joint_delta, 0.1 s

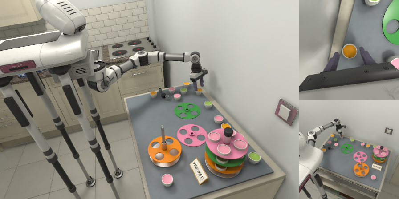R joints -38 92 93 65 81 79 33, 903 25 72, 9 -16 -98, -86 -51 0, 63. Torso joints 688. Base. Camera 372 -1018 808, 12 81 -58, 97 -23 -11

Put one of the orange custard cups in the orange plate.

R500491506501506491500500 B500500500
